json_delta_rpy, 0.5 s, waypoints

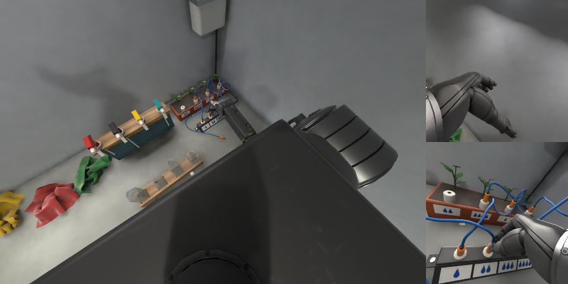R 529 -303 87, 13 24 -96, 89 -45 0, 0, tips 13 32 105, 13 47 106, 5 37 57, -8 34 50, -18 34 46. L 434 282 710, 77 -56 -31, -60 -80 -3, 81, tips 13 10 103, 18 -89 104, 3 -90 105, -11 -90 102, -24 -88 86. Base. Head -34 66. Camera 101 -32 783, 34 -23 -91, -56 -83 0

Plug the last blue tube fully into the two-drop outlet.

{"right": {"position": {"x": -1.2, "y": -2.6, "z": -6.8}, "thumb": {"thumb_x": 0.1, "thumb_y": 8.0, "thumb_z": -2.2}, "index": {"index_x": 1.2, "index_y": -7.8, "index_z": -2.7}, "middle": {"middle_x": 0.0, "middle_y": -0.1, "middle_z": -0.9}, "ring": {"ring_x": -0.1, "ring_y": 0.5, "ring_z": -0.7}, "little": {"little_x": 0.2, "little_y": 0.4, "little_z": -0.8}}, "left": {"position": {"x": 0.0, "y": 0.1, "z": 0.0}}, "base": {"forward": 0.1, "left": 0.2, "turn_left": 0.0}}
